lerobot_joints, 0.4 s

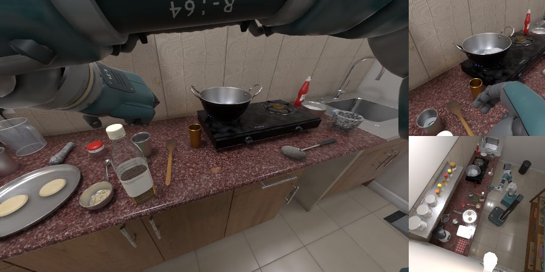R joints 143 6 -83 108 -88 96 -22, 375 176 1176, 42 51 -75, 76 -65 -1, 69, tips 15 5 124, 24 89 125, 6 89 125, -10 40 67, -22 39 60. Torso joints 557. Base. Head 2 35. Camera 139 4 1296, 82 3 -57, 4 -100 0
{"j1.pos": 142.8, "j2.pos": 5.6, "j3.pos": -83.1, "j4.pos": 107.8, "j5.pos": -88.1, "j6.pos": 95.7, "j7.pos": -22.4, "grip.pos": 72, "thumb_x.pos": 15.1, "thumb_y.pos": 4.6, "thumb_z.pos": 124.4, "index_x.pos": 23.6, "index_y.pos": 89.2, "index_z.pos": 125.4, "middle_x.pos": 6.2, "middle_y.pos": 89.0, "middle_z.pos": 125.1, "ring_x.pos": -9.8, "ring_y.pos": 40.1, "ring_z.pos": 66.5, "little_x.pos": -21.7, "little_y.pos": 39.1, "little_z.pos": 59.8, "t1.pos": 557.0, "forward.pos": 0.0, "left.pos": 0.0, "turn_left.pos": 0.0, "pan.pos": 2.3, "tilt.pos": 35.0}

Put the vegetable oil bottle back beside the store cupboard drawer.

{"j1.pos": 143.2, "j2.pos": 4.3, "j3.pos": -82.8, "j4.pos": 106.6, "j5.pos": -87.5, "j6.pos": 95.6, "j7.pos": -22.8, "grip.pos": 73, "thumb_x.pos": 15.2, "thumb_y.pos": 4.2, "thumb_z.pos": 124.4, "index_x.pos": 23.9, "index_y.pos": 89.4, "index_z.pos": 125.4, "middle_x.pos": 6.2, "middle_y.pos": 88.9, "middle_z.pos": 124.9, "ring_x.pos": -9.8, "ring_y.pos": 40.9, "ring_z.pos": 66.0, "little_x.pos": -21.1, "little_y.pos": 39.1, "little_z.pos": 59.7, "t1.pos": 556.1, "forward.pos": -0.1, "left.pos": 0.0, "turn_left.pos": 0.0, "pan.pos": 2.2, "tilt.pos": 35.0}
